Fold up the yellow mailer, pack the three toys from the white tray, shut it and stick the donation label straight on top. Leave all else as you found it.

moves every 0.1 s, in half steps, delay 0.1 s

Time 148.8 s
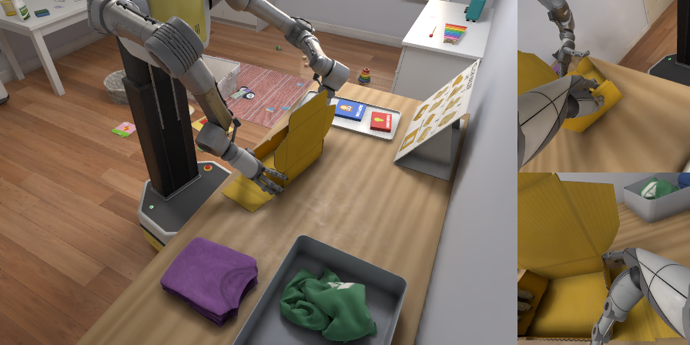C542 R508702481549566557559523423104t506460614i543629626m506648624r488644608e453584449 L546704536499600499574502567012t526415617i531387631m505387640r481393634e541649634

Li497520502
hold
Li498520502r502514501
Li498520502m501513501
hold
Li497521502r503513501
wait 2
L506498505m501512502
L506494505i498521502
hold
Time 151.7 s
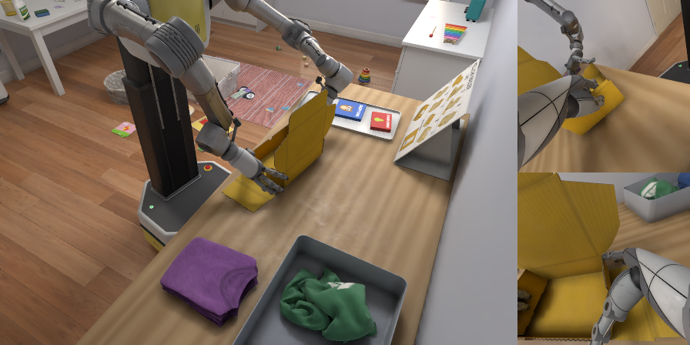C542 R508702481549566557559523422104t506460614i543629626m506648624r488644608e454584449 L546705536487598484573520566008t526415617i531390631m506392642r482396634e538653637

L504502504493496505500i497523501
Lm500506500
L504498502
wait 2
Lt502491492i498518502m500502500r501507501
Lt502493495i500502501m500488498r499493499
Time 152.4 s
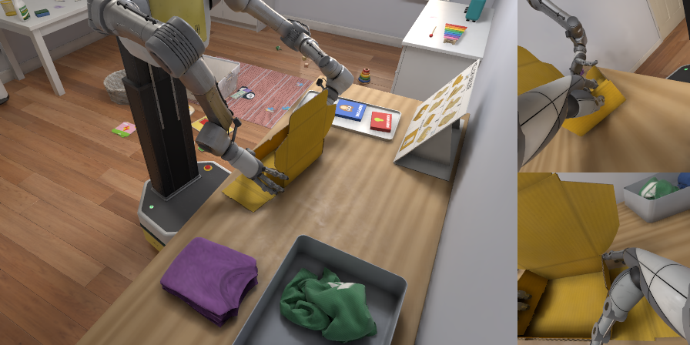C542 R508702481549566557559523422104t506460614i543629626m506648624r488644608e454584449 L546706536485597482572524566007t526415617i530391631m506392641r482397634e537653637

Lt501495497i502485495m500474493r497477494
Li503480493m500470490r497475492
Lt500499499i503481492r497479491
Li502487494r499491495
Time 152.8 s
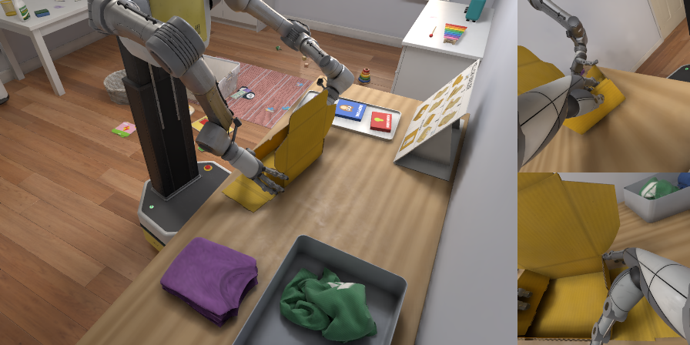C542 R508702481549566557559523422104t506460614i542629626m506648624r488644608e453584449 L547705536485597481571524566030t526412616i533370624m506363633r479371627e537653638

Li501494496
Lt500499500
Li500503501
Li500505503
